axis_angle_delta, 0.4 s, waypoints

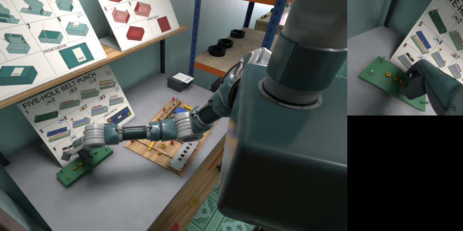R 622 -126 40, 3 3 -100, 94 -35 2, 12, tips 15 28 124, 15 66 125, 6 43 74, -10 40 65, -22 39 59. Base. Camera 141 264 736, 20 -73 -66, -96 -29 3

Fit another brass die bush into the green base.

position: -1.1 -0.9 3.4; rotation: 0.04 0.04 -1.00 2.4; gripper: 1.4; thumb: 0.0 -0.2 0.0; index: 0.0 0.2 0.0; middle: 0.0 0.0 0.0; ring: 0.0 0.0 0.0; little: 0.0 0.0 0.0
base: 0.0 0.0 0.0
